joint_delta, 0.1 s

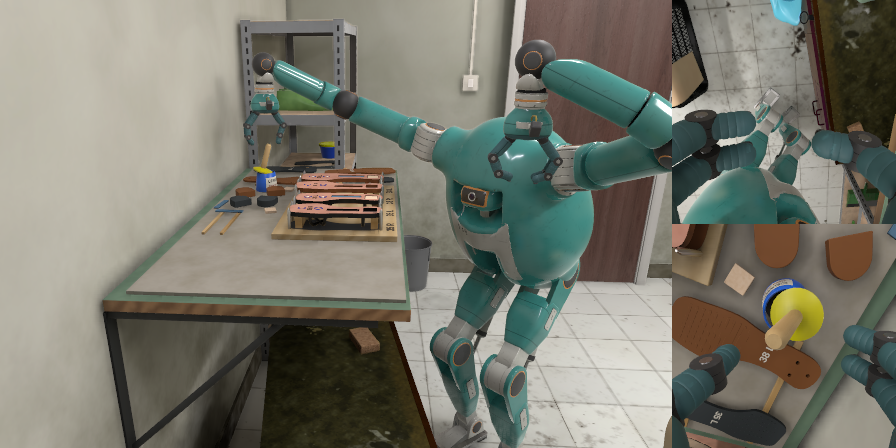R joints 123 102 -71 58 94 -115 2, 446 -618 173, 3 2 -100, 96 -28 2, 72, tips 0 -40 145, 12 49 144, -12 49 145. L joints 128 92 -55 116 -54 115 15, 367 273 199, 0 0 -100, 65 -76 0, 35, tips 0 27 130, 12 -26 131, -12 -26 131. Torso joints 372. Base. Camera 1284 868 466, -57 -76 -33, -80 60 -1

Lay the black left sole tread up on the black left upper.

R679494310473512499460494t500499500i500492502m500492502 L500501500500501500500500t500500500i500501500m500501500 B500500500
